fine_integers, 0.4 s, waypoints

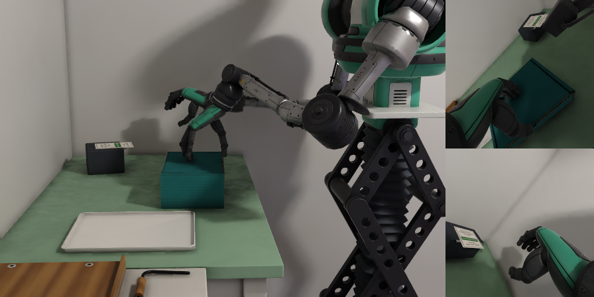R 532 -346 166, 58 -42 -70, 57 -40 72, 50, tips 15 14 124, 21 80 126, 4 79 125, -12 80 122, -27 82 109. L 440 -39 111, -12 2 -99, -98 17 12, 74, tips 15 -2 124, 21 -91 125, 4 -92 125, -13 -92 122, -27 -90 109. Base. Camera 477 1439 460, -5 -97 -22, -100 5 0
53195,-34620,16588,21196,11013,4503,5011,1503,1429,12416,2107,7969,12578,381,7911,12541,-1224,7958,12156,-2725,8166,10944,43976,-3918,11061,19641,-23437,-1355,7401,1534,-230,12398,2098,-9110,12510,394,-9152,12543,-1256,-9184,12186,-2659,-8950,10896,0,0,0

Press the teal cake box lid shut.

57461,-34621,14855,19964,13042,5083,4991,1494,1459,12413,2134,7886,12492,384,7835,12537,-1222,7896,12157,-2727,8087,10908,43837,-3948,10903,19581,-23394,-1461,7358,1546,-204,12394,2098,-9082,12496,434,-9026,12531,-1251,-9155,12185,-2736,-9243,10777,-14,1,4
